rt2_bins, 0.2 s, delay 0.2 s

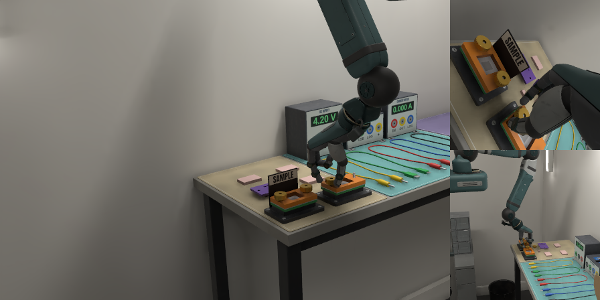R 382 40 52, 4 -12 -99, 96 27 0, 15, tips 16 26 124, 15 68 126, 6 43 74. Camera -325 759 430, 80 -52 -29, -56 -82 -8

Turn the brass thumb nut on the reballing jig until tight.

0 129 126 128 125 127 132 215 128 128 128 128 128 128 128 128 128
